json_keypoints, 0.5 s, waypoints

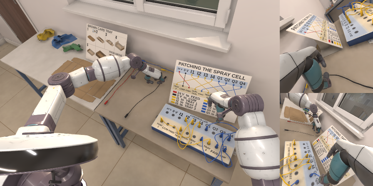R 738 -236 227, -3 6 -100, 71 70 2, 49, tips 21 11 153, 21 105 155, 9 55 93. L 884 204 70, 12 6 -99, -43 90 0, 10, tips 24 -37 133, 26 -80 135, 8 -54 93. Base. Camera 165 -299 1084, 46 43 -78, 54 -83 -14
{"right": {"points": [740.8, -242.9, 347.2, 713.0, -259.9, 226.6, 762.0, -211.4, 228.2], "thumb": [21.4, 10.5, 153.4], "index": [20.8, 105.0, 154.6], "middle": [8.6, 54.7, 92.6]}, "left": {"points": [868.8, 196.4, 188.6, 877.4, 217.4, 69.8, 890.2, 190.2, 69.8], "thumb": [24.3, -36.7, 133.4], "index": [26.1, -79.7, 135.1], "middle": [8.4, -54.5, 93.0]}, "base": [0.0, 0.0, 0.000]}

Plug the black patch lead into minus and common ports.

{"right": {"points": [741.0, -243.2, 347.0, 719.5, -253.9, 226.7, 755.9, -217.9, 227.9], "thumb": [23.7, 23.3, 134.3], "index": [23.6, 93.3, 137.3], "middle": [8.6, 54.6, 92.2]}, "left": {"points": [869.7, 196.0, 157.2, 878.4, 217.0, 38.4, 891.3, 189.9, 38.4], "thumb": [24.2, -36.6, 132.7], "index": [26.1, -79.9, 135.2], "middle": [8.1, -54.5, 93.2]}, "base": [0.1, 0.0, 0.000]}
